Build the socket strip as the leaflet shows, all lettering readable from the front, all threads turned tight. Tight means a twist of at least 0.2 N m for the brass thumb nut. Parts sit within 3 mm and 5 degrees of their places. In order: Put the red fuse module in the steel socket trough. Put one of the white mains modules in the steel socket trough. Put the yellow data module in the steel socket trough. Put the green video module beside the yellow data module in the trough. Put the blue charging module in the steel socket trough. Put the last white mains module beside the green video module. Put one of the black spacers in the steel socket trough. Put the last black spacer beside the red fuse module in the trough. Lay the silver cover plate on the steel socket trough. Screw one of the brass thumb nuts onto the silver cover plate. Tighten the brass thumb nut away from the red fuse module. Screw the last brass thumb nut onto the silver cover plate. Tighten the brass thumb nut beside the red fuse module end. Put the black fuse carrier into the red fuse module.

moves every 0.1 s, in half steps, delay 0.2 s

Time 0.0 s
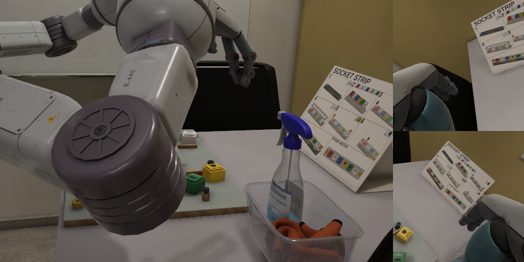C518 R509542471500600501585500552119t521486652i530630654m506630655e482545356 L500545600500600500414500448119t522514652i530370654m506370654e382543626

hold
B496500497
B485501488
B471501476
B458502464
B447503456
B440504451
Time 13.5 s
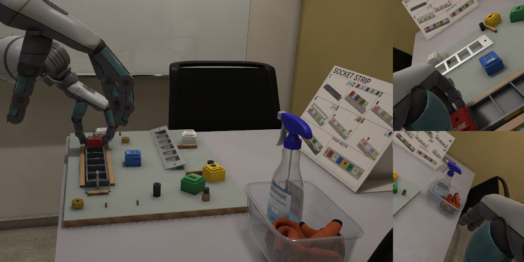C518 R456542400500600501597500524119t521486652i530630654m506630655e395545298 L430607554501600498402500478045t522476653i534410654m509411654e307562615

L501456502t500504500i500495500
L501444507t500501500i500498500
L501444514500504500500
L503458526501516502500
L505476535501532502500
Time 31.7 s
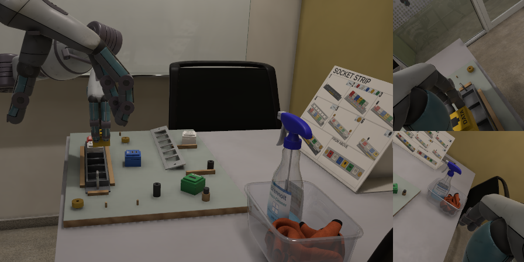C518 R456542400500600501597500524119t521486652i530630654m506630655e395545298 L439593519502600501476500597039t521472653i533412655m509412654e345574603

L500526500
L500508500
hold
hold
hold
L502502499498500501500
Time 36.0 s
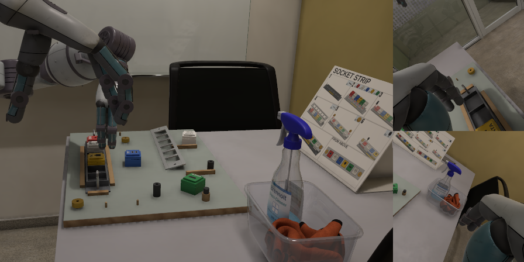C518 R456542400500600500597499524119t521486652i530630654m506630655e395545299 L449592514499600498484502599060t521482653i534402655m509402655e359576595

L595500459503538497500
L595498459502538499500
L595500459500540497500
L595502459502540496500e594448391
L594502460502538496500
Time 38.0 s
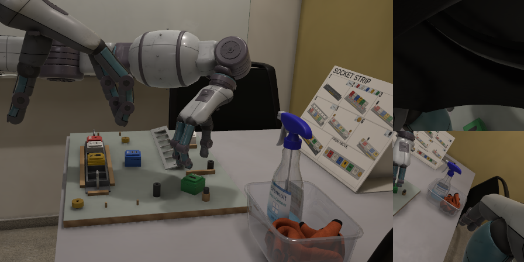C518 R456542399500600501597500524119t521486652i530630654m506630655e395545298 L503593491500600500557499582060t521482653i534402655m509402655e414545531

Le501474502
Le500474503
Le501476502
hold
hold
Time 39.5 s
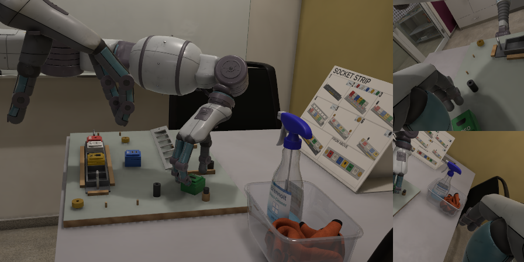C518 R456542399500600501597500524119t521486652i530630654m506630655e395545298 L502606492500600501557499582060t521482653i534402655m509402655e414542532

hold
hold
hold
L498498501t500498500i500502500m500502500
L498496501t500495500i500505500m500505500
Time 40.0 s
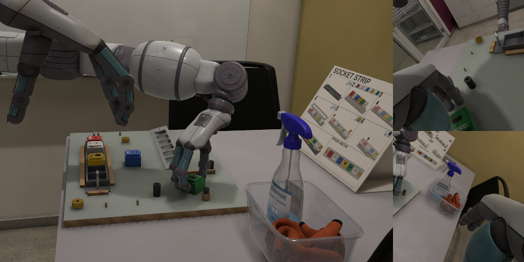C518 R456542400500600501597500524119t521486652i530630654m506630655e395545298 L502608492500600501557499582060t521482653i534402655m509402655e414543531

Lt500495500i500505500
Lt500495500i500505500m500505500
Lt500496500i500505500m500505500
Lt500497500i500505500m500505500
Lt500497500i500505500m500505500
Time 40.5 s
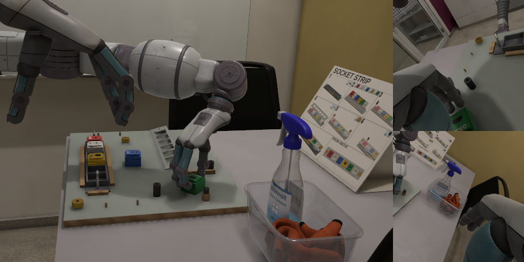C518 R456542400500600501597500524119t521486652i530630654m506630655e395545298 L502607492500600501557499582048t521476653i534408655m509408655e414543532

Lt500496500i500506500m500505500
Lt500501500i500506500m500505500
Lt500498500i500502500m500501500
Lt501490499i499503499m499503499
L501496502t501483497i499505498m499505498
L501478502t501482496i499507498m499506497
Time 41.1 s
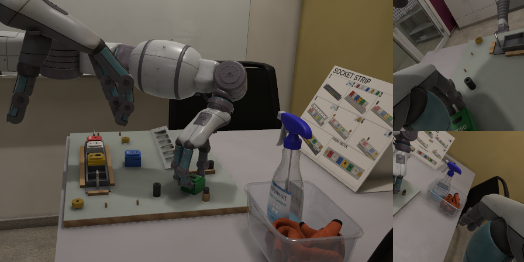C518 R456542400500600501597500524119t521486652i530630654m506630655e395545298 L502607492500600501557499582042t521476653i534414655m509414655e414543532

L499456498t501482496i499510498m500509497
L490436500
L481430505500498500500e485460543
L471440508500488500500e472458571
L460458511498476501500
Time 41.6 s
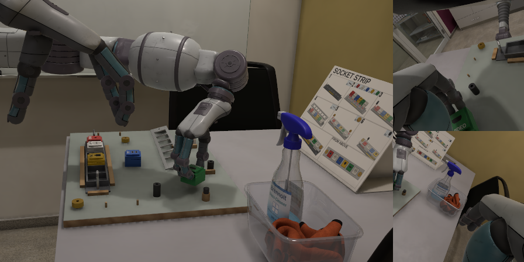C518 R456542399500600501597500524119t521486652i530630654m506630655e395545298 L501599492500600501557499582039t521473653i533414655m509414654e414539534

L452472513498458501500
L447480514498442501500
L446486515497434500500e419484629
L444490514497430500500e412478620
L442496514497428500500e406470609
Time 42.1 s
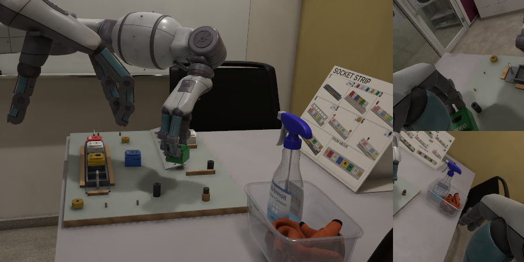C518 R456542400500600501597500524119t521486652i530630654m506630655e395545298 L490588495500600502525498597039t521473653i533414655m509414654e397530567

L443498512497428500500e406462594
Re500498500 L444498514496430498500e409456578
L444500514497430500500
L446504513497434500500
L452498510499438498500
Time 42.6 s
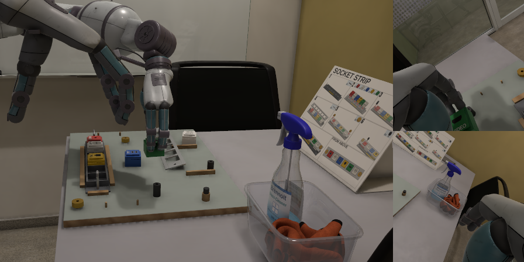C518 R456542400500600501597500524119t521486652i530630654m506630655e395545298 L475587499500600502461499592039t521473653i533414655m509414654e374519590

L453500509499442498500e447434520
L456498510497446500500e456444512
L456500510498446501500e461486521
L453502512501442502500e467528529
L452502513501438502500e474546529
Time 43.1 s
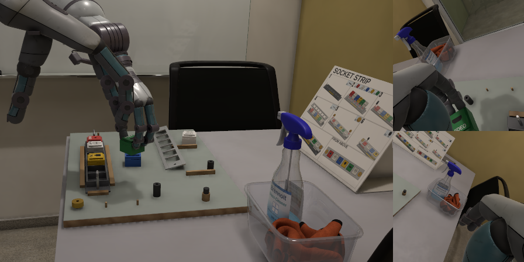C518 R456542399500600501597500524119t521486652i530630654m506630655e395545299 L462587502500600500419500558039t521473653i533414655m509414654e360507596

L450502515500432500500e482536519
L449502513502430499500e495508504
L450504512503436500500
L455508511503444500500
L462522510501460502500
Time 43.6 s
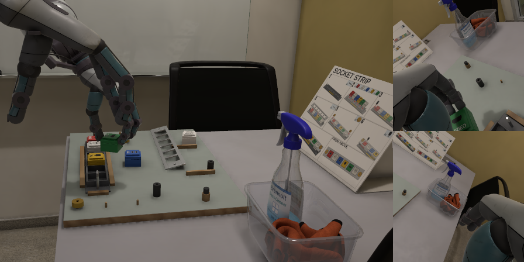C518 R456542400500600501597500524119t521486652i530630654m506630655e396545299 L449588506501600500400501503039t521473653i533414655m509414654e356513601

L469532509501476502500
L481540505e507512499
L491542502e509514498
L500530500e511510494
L500514500501500502500
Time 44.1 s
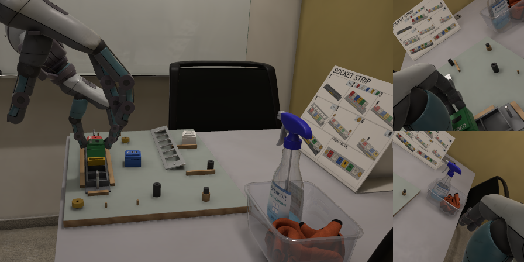C518 R456542400500600501597500524119t521486652i530630654m506630655e395545299 L441594508501600500403501477039t521473653i533414655m509414654e357516601

L500502500
L500498500
hold
L503502500499500498500
L506504501497500497500
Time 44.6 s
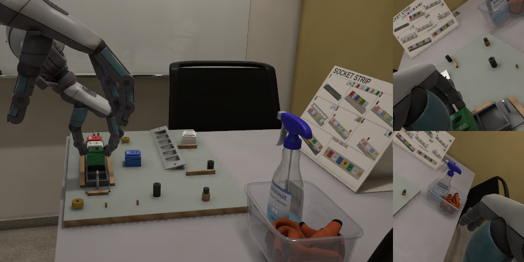C518 R456542400500600501597500524119t521486652i530630654m506630655e395545299 L441598508500600501403500477039t521473653i533414655m509414654e358517600

L504508502497500497500
L501510502
L500510500
L500510500
L500510500
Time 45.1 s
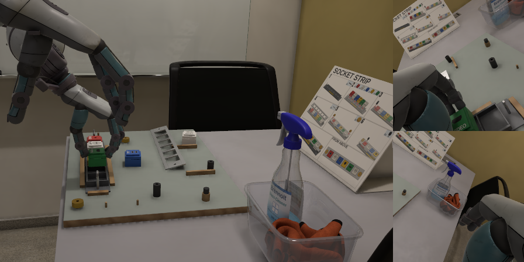C518 R456542400500600501597500524119t521486652i530630654m506630655e395545299 L441599508502600499403502477039t521473653i533414655m509414654e358519601

L500510500
L500510500
L500512500
L500512500
L500512500
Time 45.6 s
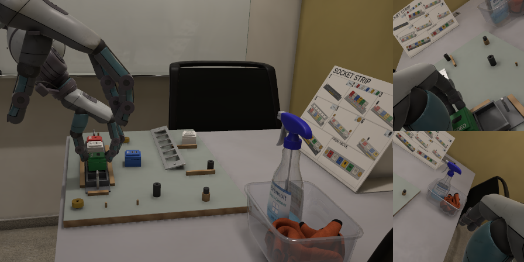C518 R456542400500600501597500524119t521486652i530630654m506630655e395545299 L442602508502600499403502477039t521473653i533414655m509414654e359521601

L500510500
L501512502
L501512502e503500497
L500510500
L500510500
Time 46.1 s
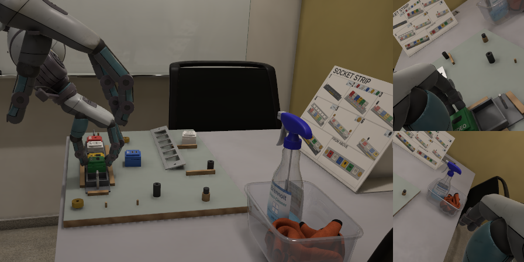C518 R456542400500600501597500524119t521486652i530630654m506630655e395545299 L441605508502600499403502477039t521474653i533415655m509415654e359522601

L501510502
L501508502
L500500500
hold
hold
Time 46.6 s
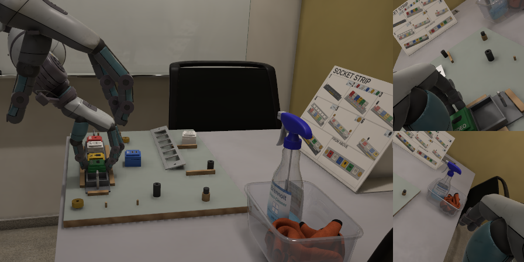C518 R456542399500600501597500524119t521486652i530630654m506630655e395545299 L441607508502600499403502477039t521474653i533415655m509415654e359522601

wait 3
L501502502t500487498i500507499m500506499
Lt500496500i500502500m500502500
Lt500501500i500499500m500499500
L500502500
Li500499500
L500500500t500500499i500499500m500499500
L500498500t500502500i500497500m500497500
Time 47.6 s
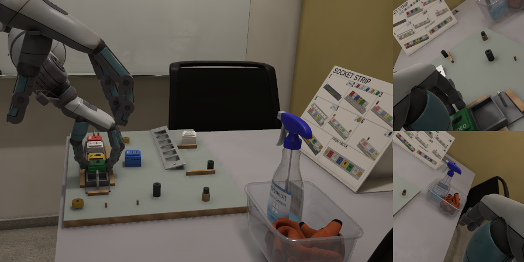C518 R456542400500600501597500524119t521486652i530630654m506630655e395545299 L441607508502600499403502477042t521476653i534413655m509413655e359523601

L500492500t500507500i500491500m500491500
L500478500t500509501i500489500m500489500
L500462500t500506500i500492500m500492500
L504446505t500501500e485470504
L513440513e483466504
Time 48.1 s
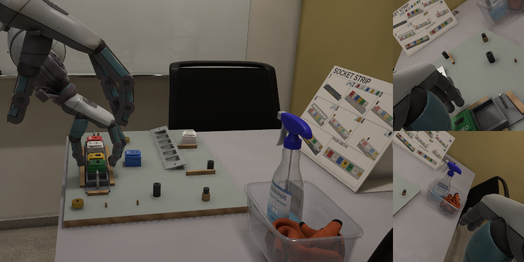C518 R456542400500600501597500524119t521486652i530630654m506630655e395545299 L441602508502600499403502477061t521484653i534402655m509402655e358521601

Re500500500 L532452533500502500500e476478509
L548472554498504501500e472490513
L557486564498506501500
L556498566501508502500
L552498558503510500500
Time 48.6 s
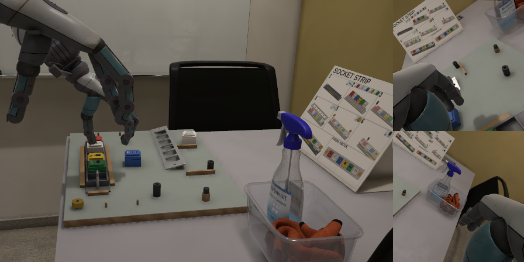C518 R456542399500600501597500524119t521486652i530630654m506630655e396545299 L449592516501600499402501479061t521483653i534402655m509402655e354516602

L543500547502508499500
L533504538502506499500e495502504
Re496494498 L523508528e497500500
L513506516
L504508505500500500500
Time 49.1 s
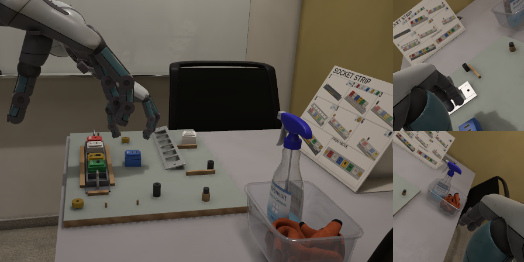C518 R456541400500600501597499524119t521486652i530630654m506630655e395545298 L461592529500600501401501486061t521483653i534402655m509402655e350518605

L503496500
hold
hold
hold
L500514500
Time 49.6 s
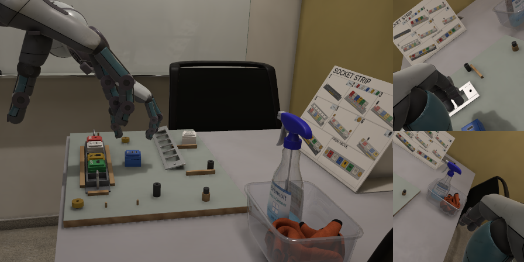C518 R456542400500600501597500524119t521486652i530630654m506630655e395545298 L462593530501600500401501486061t521483653i534402655m509402655e350518605

L500526500
L500536500
L501540502
L498544501e507514499
L498542501e507510497
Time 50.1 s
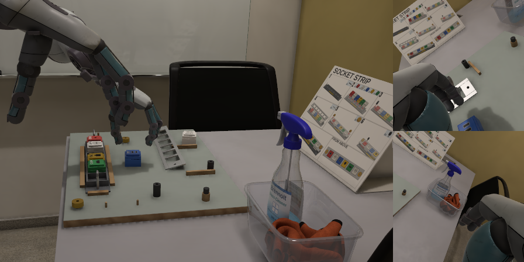C518 R456542400500600501597500524119t521486652i530630654m506630655e395545298 L462600530501600500401501486061t521483653i534402655m509402655e351522605

L500534500500498500500
L500526500
L500514500
hold
hold
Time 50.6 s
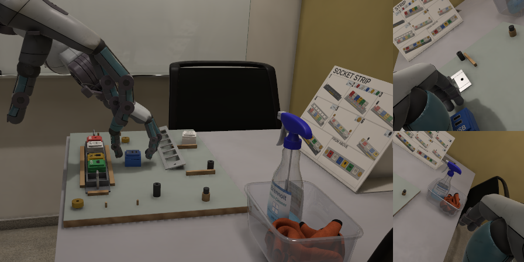C518 R456542400500600501597500524119t521486652i530630654m506630655e395545298 L462608531501600500401501485061t521483653i534402655m509402655e353524604

hold
Lt500495500i500504500m500504500
L499500498t500494500i500506500m500505500
Lm500505500
Lt500496500i500506500m500505500
Lt500496500i500507500m500505500
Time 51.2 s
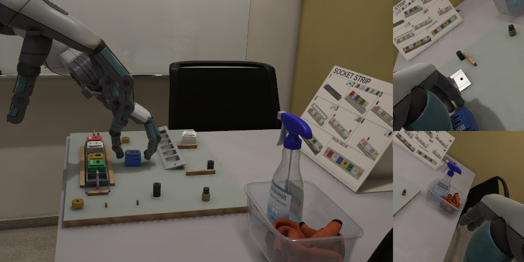C518 R456542400500600501597500524119t521486652i530630654m506630655e395545298 L462608530501600500401501485051t522478653i534407655m509406655e353524604

Li500506500m500505500
Lt500496500i500507500m500505500
Lt500501500i500502500m500505500
Lm500505500
Lt500494499i499505499m500502499
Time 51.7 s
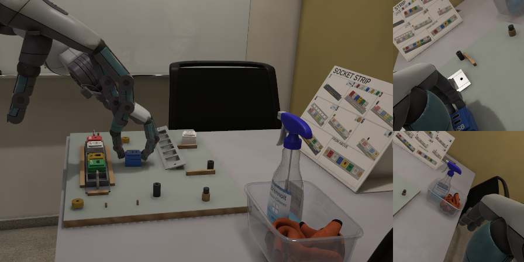C518 R456542400500600501597500524119t521486652i530630654m506630655e395545298 L462608530501600500401501485042t521475653i534414655m509413655e353524604

Lt501486498i499508498m499503498
Lt501480496i499510497m499505497
L500488500m499506498
L500468500i499510498m500507498
L497446500t502483497
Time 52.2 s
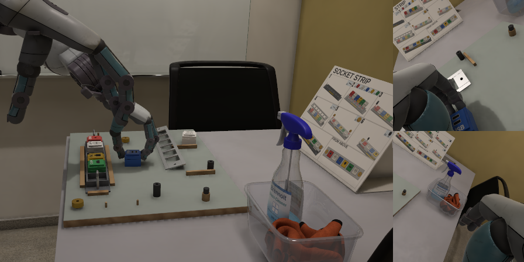C518 R456542400500600501597500524119t521486652i530630654m506630655e395545298 L461607530501600500401501485039t521474653i534415655m509414654e353524604

Re500498500 L490430500e483468504
L472426500e469466509
Re501504502 L443434500500496500500e453476515
L420456500500492500500e445484518
L407486503501488502500
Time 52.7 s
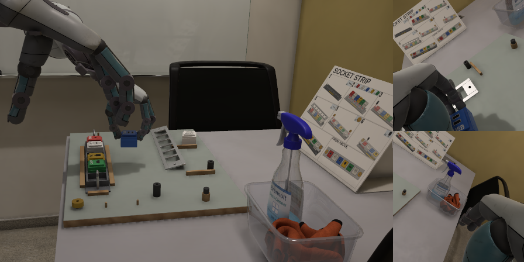C518 R456541399500600501597499524119t521486652i530630654m506630655e395544298 L455590530501600500401501484039t521474653i534415655m509414654e345517607

L414508502501490502500
L432532501501494502500
L457544501
L483546501e497514503
L497536500e506504498
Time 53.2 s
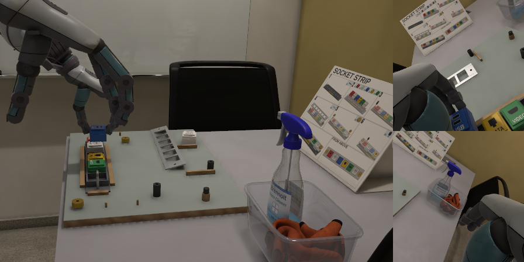C518 R456542400500600501597500524119t521486652i530630654m506630655e396545299 L436594531502600501403502478039t521474653i534415655m509414654e333521612

Re500498500 Le507502499
hold
hold
hold
hold
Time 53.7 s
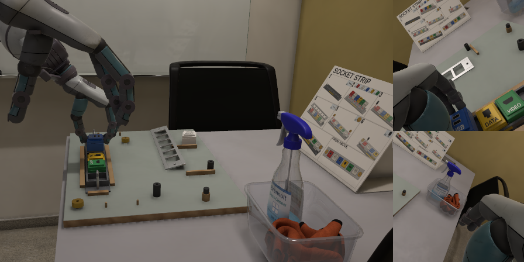C518 R456542400500600501597500524119t521486652i530630654m506630655e396545299 L436598531501600501403501478039t521474653i534415655m509414654e334522612

L501502502500498500500
L501502502496496498500
L500502500495496497500
L500506500496498498500
L502510499
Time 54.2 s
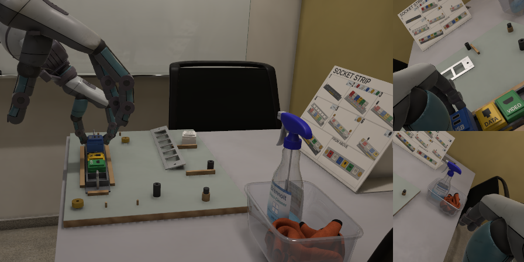C518 R456542400500600501597500524119t521486652i530630654m506630655e395545299 L436598531502600499403502475039t521474653i534415655m509414654e333523612

L502510499
L500510500
L500510500t503483497
L500512500
L500512500
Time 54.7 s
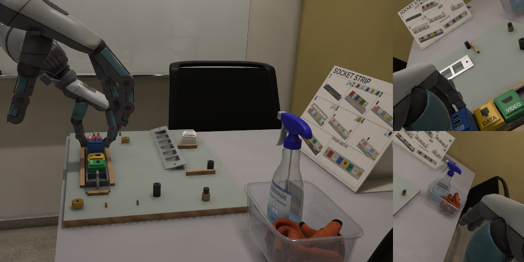C518 R456542399500600501597500524119t521486652i530630654m506630655e395545299 L436601531502600498403502475039t521474653i534415655m509414654e333524612

L500510500
L500510500
L500510500
L500510500
L500512500
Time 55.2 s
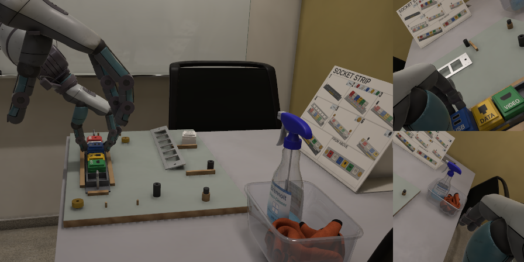C518 R456542400500600501597500524119t521486652i530630654m506630655e395545299 L436604531502600498403502475039t522474653i534415655m509415654e334526612

L501512502
L501510502
L500510500e503496500
L500510500499498498500
hold
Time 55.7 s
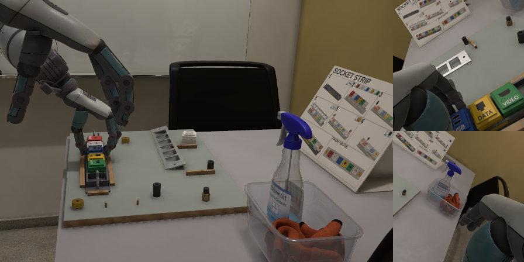C518 R456542400500600501597500524119t521486652i530630654m506630655e396545299 L436607531502600498403502475039t522474653i534415655m509415654e335526612

L500500500500500500500
hold
hold
hold
hold
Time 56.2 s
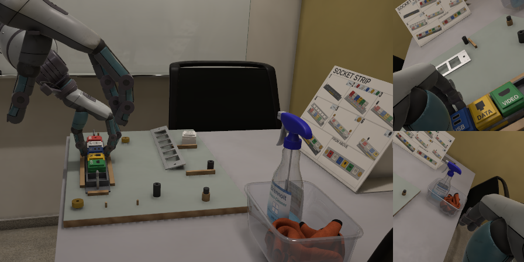C518 R456542400500600501597500524119t521486652i530630654m506630655e396546299 L436607531502600498403502475039t522474653i534415655m509414654e335526612

hold
L500502500t501489498i499506498m500504499
L500504500t500498500i500501500m500501500
L500502500t500501500i500499500m500499500
hold
Lt500501500i500499500m500499500
L500500500i500499500m500499500
L500498500t500504500i500496500m500496500
L500492500t500508500i500490500m500492500
L500476500t500508500i500489500m500490500
L501456502t500504500i500492499
L511440507t501500500
L523438515500498500500t500498500e494474499
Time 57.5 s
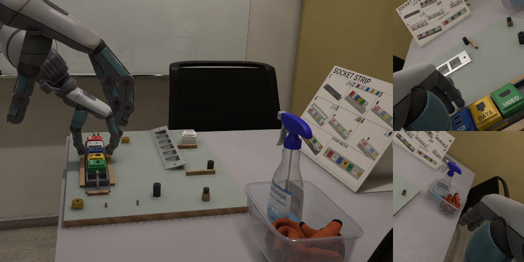C518 R456542400500600501597500524119t521486652i530630654m506630655e396546299 L436605531502600498403502475057t521483653i534405655m509406654e334526612

L546454532500488500500e512472493
L569474550500478500500e530478486
Re503506500 L580494561501466502500
R503500500 L584496563501454502500
L583496562502448499500
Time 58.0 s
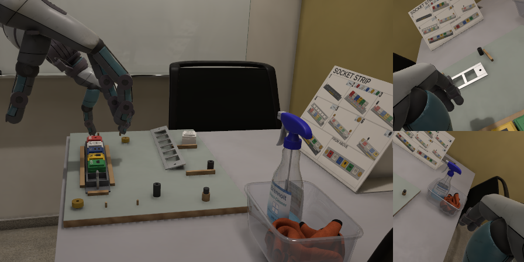C518 R456542399500600501597500524119t521486652i530630654m506630655e396546299 L447592539503600498407502464060t521482653i534401654m509402654e338519610

L579500560503448500500
L582500560503448500500
L585502560503448500500e575492460
L585502560503448500500e582494452
L583498562503446500500e579496449
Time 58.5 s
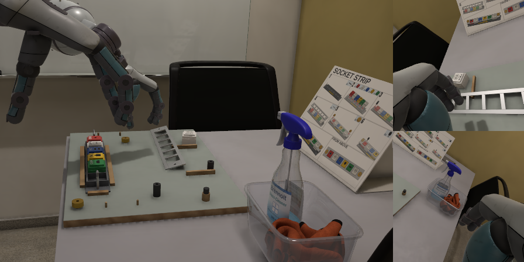C518 R456542400500600500597500524119t521486652i530630654m506630655e396545299 L469592556502600499433500426060t521482653i534401654m509402654e357517601

L580502561503446500500e581504445
L580502558503448500500e582510442
L573500552503450500500e578510437
L560502546503454500500e571512438
Re500502500 L546506535502466499500
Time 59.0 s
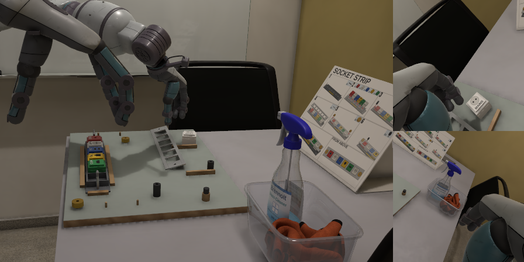C518 R456542400500600500597500524119t521486652i530630654m506630655e396545299 L491591572501600500475500403060t521482653i534401654m509402654e378518586

L534508524502478499500
L517512515
L508500507
hold
hold
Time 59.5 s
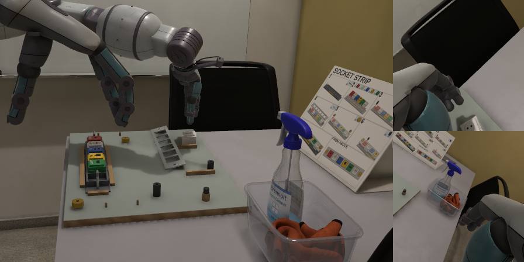C518 R456542399500600501597500524119t521486652i530630654m506630655e396546299 L500593578500600500497500400060t521482653i534401654m509402654e387522578

L500514500
L500528503
L498538504
L498540501500498500500e503510497
L498540501e505510496
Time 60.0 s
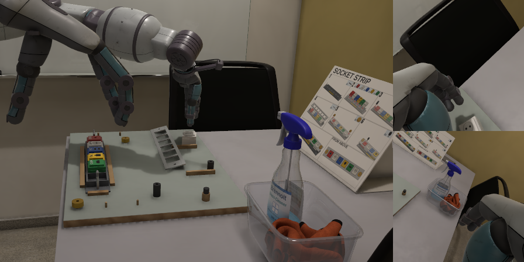C518 R456542399500600501597500524119t521486652i530630654m506630655e396545299 L500595579501600501497501400060t521482653i534401654m509402654e387523578

L498538501
L498534501501500502500
L498526501
L500512500
hold
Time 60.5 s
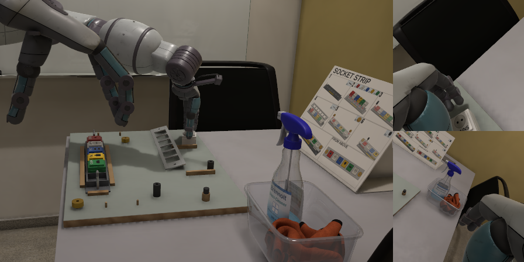C518 R456542400500600501597500524119t521486652i530630654m506630655e396545299 L499606579500600501498501400060t521482653i534401654m509402654e388528578

L500500500
hold
Lt500498500i500502500m500502500
Lt500495500i500505500m500505500
Lt500495500
Lt500495500i500505500m500505500
Lt500496500i500504500m500505500
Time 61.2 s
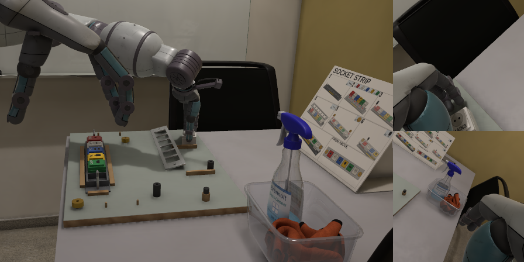C518 R456542400500600501597500524119t521486652i530630654m506630655e396545299 L499607579500600501498501400054t521479653i534404654m509405654e388528578

Lt500496500i500504500m500505500
Lt500496500i500504500m500505500
Lt500496500i500504500m500505500
Lt500501500i500504500m499500500
Lt500501500i500504500m500499500
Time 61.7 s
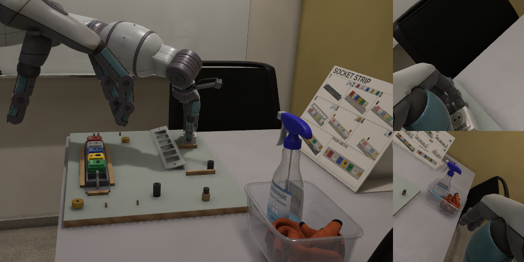C518 R456542399500600501597500524119t521486652i530630654m506630655e396545299 L499607579500600501498501400043t522474653i534411654m509412654e388528578

Lt500495499i499500500m500502499
Lt501487498i499502500m500506499
Lt501481496i499505499m500508498
Li499507499m500508498
L500498500i499508498m500509497
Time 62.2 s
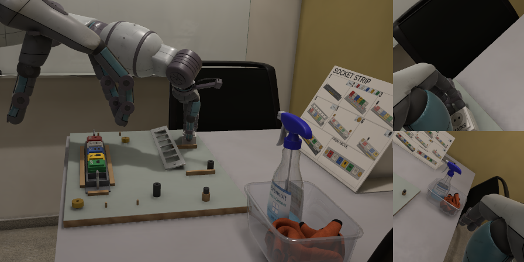C518 R456542399500600501597500524119t521486652i530630654m506630655e396545299 L499607579500600501498501400040t522473653i533412655m509413654e388528578

L500478500t501484497m499510497
L500454497
L494432489
L484424477500502500500e483456508
Re497496497 L468434454500508500500e475454517
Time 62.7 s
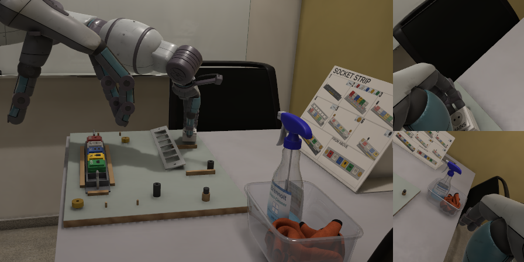C518 R456542400500600501597500524119t521486652i530630654m506630655e396545299 L499601579500600501498501400039t522472653i533413654m509413654e387525578

L455450431500518500500e467462526
Re503508500 L443474417500530500500e461472534
L443482413498540501500e456478535
L438498411500546503500e455488536
L440498410498548501500e457486532
